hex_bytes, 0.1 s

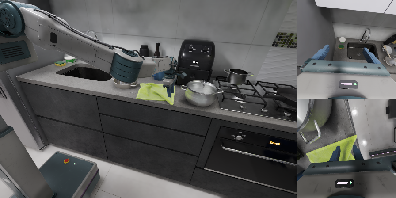R 161 440 796, 18 98 8, -48 16 -86, 40. L -958 -155 1101, 22 58 79, 96 0 -27, 110. Camera 1411, 2 52 85, 100 -3 0

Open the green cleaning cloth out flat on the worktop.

7AE7C67E880C7ED70DAA6800800800800800800000
